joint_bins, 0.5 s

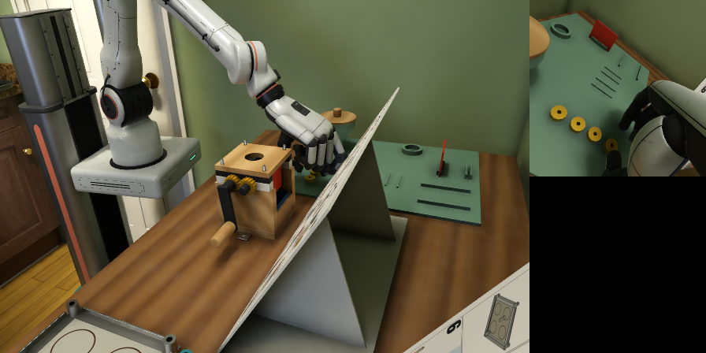R joints 19 8 117 15 23 -33, 617 -147 30, 0 0 -100, 99 -15 0, 22, tips 24 38 155, 23 100 157, 9 62 105, -14 57 90, -31 57 81. Torso joints 409. Base. Camera 763 -972 463, -26 85 -46, 96 27 -6

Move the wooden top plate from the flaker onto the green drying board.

130 106 97 86 188 140 37 128 128 128 129 127 127 128 128 129 128 128 130 128 127 130 128 128 128 128
